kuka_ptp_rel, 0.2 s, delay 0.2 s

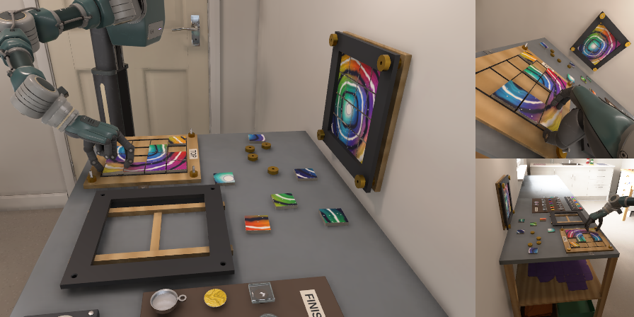R joints 106 116 -119 71 136 -60 -84, 263 -647 31, 14 5 -99, 92 35 15, 51, tips 15 15 124, 24 81 125, 6 81 125, -10 43 56, -22 42 51. Torso joints 665. Base. Camera 718 -1346 452, -18 87 -46, 98 21 2

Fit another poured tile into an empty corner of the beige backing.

PTP_REL {A1 -0.74, A2 0.27, A3 1.35, A4 0.54, A5 -0.42, A6 -0.39, A7 0.69}
GRIP(56.9)
